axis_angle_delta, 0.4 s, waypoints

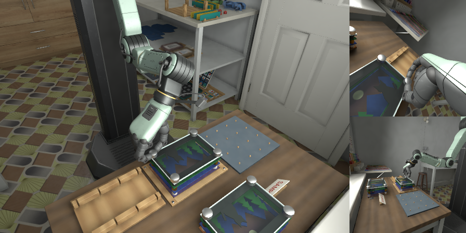R 628 -170 790, 0 0 -100, 18 -98 0, 9, tips 19 37 129, 26 75 131, 8 54 83, -13 51 74. Base. Camera 1058 -388 1304, -65 45 -61, 57 83 1

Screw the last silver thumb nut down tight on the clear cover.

position: 0.1 0.0 0.0; rotation: 0.44 0.86 -0.24 0.1; gripper: 1.4; thumb: 0.4 -0.4 0.0; index: -0.2 0.4 -0.1; middle: 0.0 0.0 -0.1; ring: 0.0 0.0 0.0
base: 0.0 0.0 0.0
